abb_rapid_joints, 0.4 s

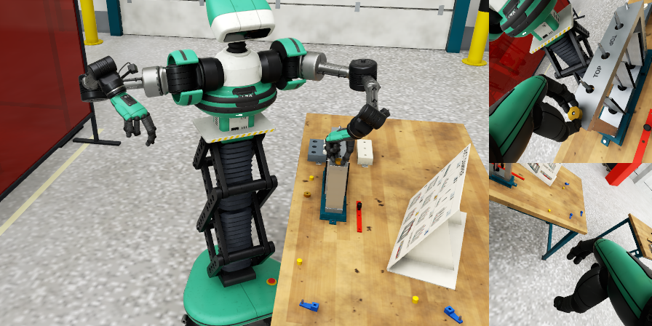R joints 111 110 -79 116 113 -86 -24, 311 -429 350, -2 -1 -100, 82 57 -2, 68, tips 15 5 124, 24 88 125, 6 88 125, -9 40 66, -21 39 59. L joints 97 35 -97 69 128 -109 -120, 456 178 224, -3 -1 -100, 94 35 -3, 17, tips 15 -30 124, 24 -63 126, 6 -61 125, -10 -42 56, -22 -41 51. Torso joints 345. Base. Camera 1678 -653 1012, -81 33 -49, 38 93 0
T_ROB_R: MoveAbsJ [110.9,110.4,-79.4,116.3,113.0,-85.9,-24.3], vmax, fine, tool0;
T_ROB_R: g_MoveTo 68.0;
T_ROB_R: Set_thumb [15.0,5.4,124.4];
T_ROB_R: Set_index [24.1,88.3,125.4];
T_ROB_R: Set_middle [6.1,88.5,125.2];
T_ROB_R: Set_ring [-9.5,39.9,66.1];
T_ROB_R: Set_little [-21.1,38.6,59.4];
T_ROB_L: MoveAbsJ [97.3,34.7,-97.3,69.4,128.3,-109.1,-120.4], vmax, fine, tool0;
T_ROB_L: g_MoveTo 16.9;
T_ROB_L: Set_thumb [15.1,-30.1,124.1];
T_ROB_L: Set_index [23.8,-63.1,125.7];
T_ROB_L: Set_middle [5.7,-60.8,124.5];
T_ROB_L: Set_ring [-10.4,-41.8,56.2];
T_ROB_L: Set_little [-21.8,-41.5,51.5];
Set_torso [345.4];
Set_base [0.0,0.0,0.0];

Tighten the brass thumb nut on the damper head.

T_ROB_R: MoveAbsJ [110.9,110.3,-79.4,116.2,113.1,-85.9,-24.3], vmax, fine, tool0;
T_ROB_R: g_MoveTo 67.7;
T_ROB_R: Set_thumb [15.0,5.6,124.4];
T_ROB_R: Set_middle [6.2,88.3,125.1];
T_ROB_R: Set_ring [-9.5,39.8,66.1];
T_ROB_R: Set_little [-20.5,38.7,58.9];
T_ROB_L: MoveAbsJ [97.2,33.9,-97.4,68.9,127.4,-110.1,-121.8], vmax, fine, tool0;
T_ROB_L: g_MoveTo 11.5;
T_ROB_L: Set_thumb [14.5,-31.2,124.0];
T_ROB_L: Set_index [23.8,-62.1,125.7];
T_ROB_L: Set_middle [5.7,-59.9,124.5];
T_ROB_L: Set_ring [-10.6,-42.0,55.8];
T_ROB_L: Set_little [-21.8,-41.5,50.5];
